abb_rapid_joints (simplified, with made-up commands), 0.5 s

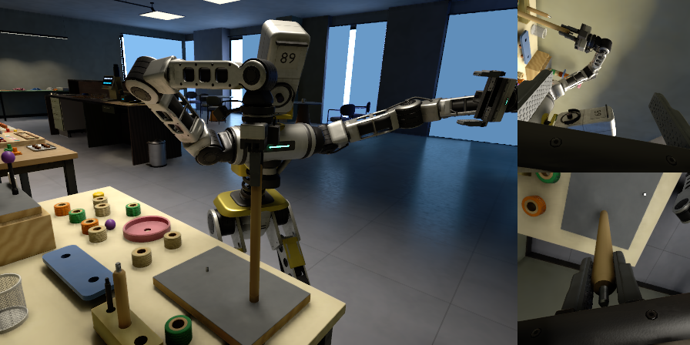R joints 149 39 -130 96 -48 90 166, 413 -218 333, 0 0 -100, -82 57 0, 22. L joints -55 129 52 38 25 108 -160, 479 343 499, -1 -100 2, 14 2 99, 110. Torso joints 275. Base. Camera 997 -486 533, -87 41 -28, 42 91 2
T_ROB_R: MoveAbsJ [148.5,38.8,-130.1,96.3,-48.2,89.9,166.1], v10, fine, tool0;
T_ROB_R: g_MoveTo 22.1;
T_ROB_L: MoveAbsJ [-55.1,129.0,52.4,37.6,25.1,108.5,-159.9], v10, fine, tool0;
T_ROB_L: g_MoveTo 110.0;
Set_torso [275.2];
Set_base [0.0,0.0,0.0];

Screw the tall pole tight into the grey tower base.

T_ROB_R: MoveAbsJ [140.4,43.0,-117.9,96.2,-54.4,95.9,112.3], v100, fine, tool0;
T_ROB_R: g_MoveTo 33.1;
